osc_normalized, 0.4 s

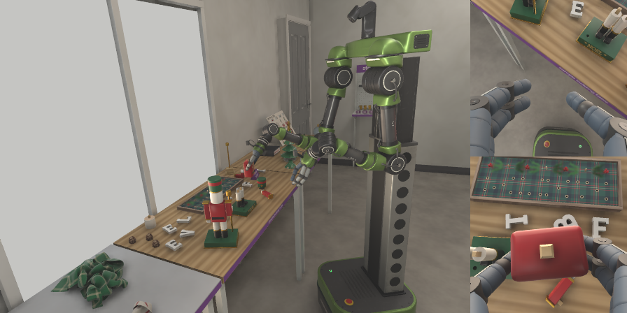R 628 -142 1045, 48 -21 -85, -39 -92 1, 63, tips 0 -40 145, 12 40 146, -12 40 146. L 457 187 1064, 57 0 -82, 0 -100 0, 42, tips 0 30 145, 12 -29 147, -12 -29 147. Base. Camera 790 1430 1597, -5 -95 -30, -99 8 -9

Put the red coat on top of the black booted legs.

[0.290, 0.538, 0.086, 0.000, -0.019, -0.160, 0.24, 0.000, 0.000, 0.000, 0.000, 0.000, 0.000, 0.000, 0.000, 0.000, 0.000, 0.002, 0.000, 0.000, 0.000, 0.000, 0.34, 0.000, 0.000, 0.000, 0.000, 0.000, 0.000, 0.000, 0.000, 0.000, 0.000, 0.000, 0.000]
